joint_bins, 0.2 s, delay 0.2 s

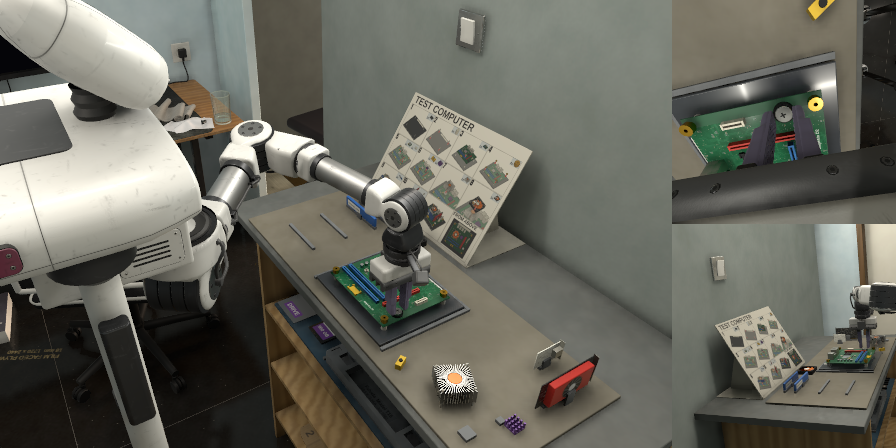R joints -52 101 88 125 80 86 17, 626 -73 61, 0 0 -100, -100 -2 0, 20. Torso joints 595. Base. Camera 84 -765 827, 42 72 -55, 86 -50 0

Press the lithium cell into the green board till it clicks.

128 128 128 128 128 128 128 21 128 128 128 128
